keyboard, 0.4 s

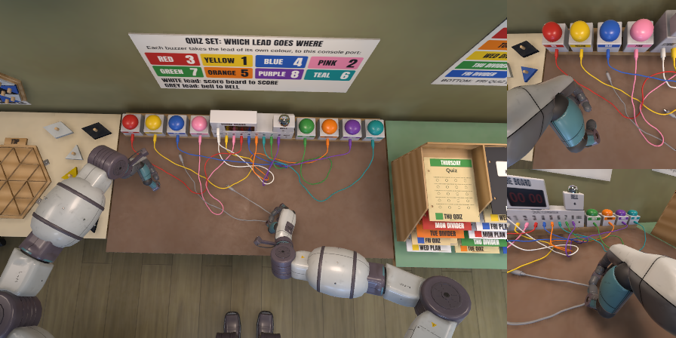R 84 1218 84, -33 91 26, 61 -1 79, 0, tips 25 46 134, 28 63 136, 9 56 79. L -345 1117 193, 44 75 -50, 35 -65 -67, 10, tips 24 -36 133, 26 -80 135, 9 -55 93. Base. Camera 1236, 1 98 22, 100 -1 0

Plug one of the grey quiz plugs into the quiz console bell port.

R> d13 s5 q1
